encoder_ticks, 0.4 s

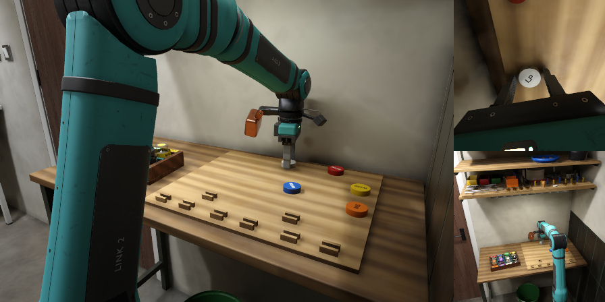R joints 7 11 99 0 70 -102, 743 -80 25, 0 0 -100, -100 -10 0, 55. Camera -65 -295 331, 84 44 -31, 46 -89 -2
2124,2167,3179,2047,2842,885,55

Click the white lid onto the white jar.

2124,2168,3180,2048,2842,885,15
